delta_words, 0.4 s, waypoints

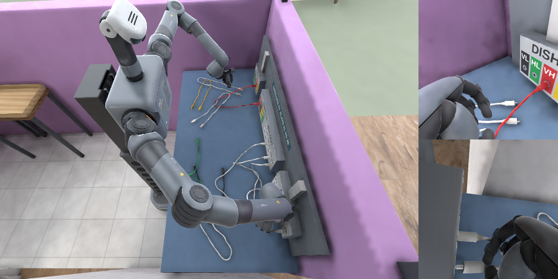R 233 922 140, 34 92 18, -45 33 -83, 0, tips 14 36 108, 24 51 110, 6 45 65, -13 43 58. L 103 847 943, 39 91 -12, -11 -9 -99, 6, tips 17 -31 108, 25 -62 109, 6 -44 75, -13 -41 67. Base. Camera 984, -3 85 53, 100 4 0

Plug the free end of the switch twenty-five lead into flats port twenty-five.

R right 6 up 2 away 1 tipright 1 open 1t504505498i500495497m500499504r500499502 L right 0t500500500i500500500m500500500r500500499 B500500500
